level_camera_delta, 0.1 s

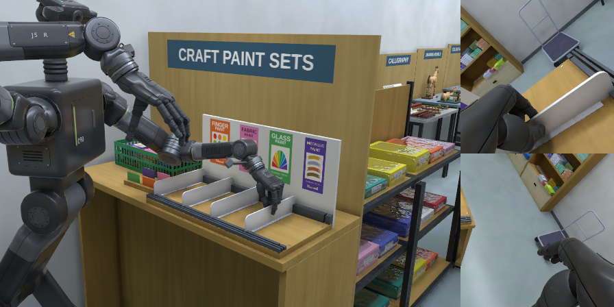R -149 209 891, 0 100 0, 99 0 -13, 96, tips 15 -12 123, 21 106 124, 4 106 125, -13 107 122, -28 104 102. L 140 552 1337, 10 99 -9, -73 13 68, 0, tips 15 -45 122, 16 -59 126, 7 -45 63, -10 -43 56, -22 -42 51. Base. Camera 613, 0 26 97, 100 -2 0

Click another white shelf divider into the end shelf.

R500500500500500500500 L502498499500500500500t500498499i500496500m500500499r500500500l501501500 B500500500
